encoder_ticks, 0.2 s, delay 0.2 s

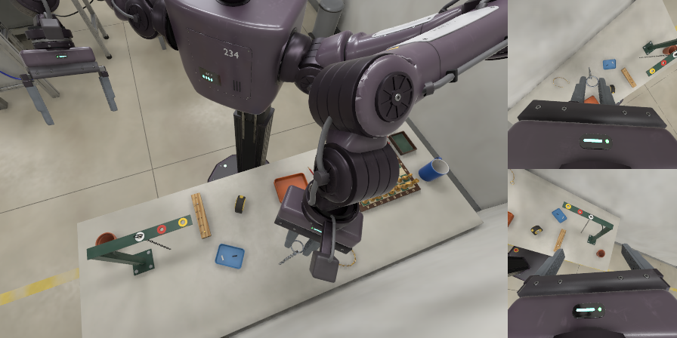R joints 20 104 26 142 -67 28 -89, 384 -205 612, 51 36 -78, 84 -41 36, 110. L joints -7 131 29 114 -74 34 -42, 454 314 600, 26 0 -97, 0 -100 0, 23. Torso joints 894. Base. Camera 544 251 1025, -41 -14 -90, -40 92 3
2275,3228,2346,3661,1284,2369,1031,110,1969,3543,2382,3339,1211,2438,1564,23,894,0,0,2048

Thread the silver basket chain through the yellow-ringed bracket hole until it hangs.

2272,3233,2348,3659,1288,2371,1032,110,2088,3621,2373,3330,1191,2555,1575,0,893,0,0,2048
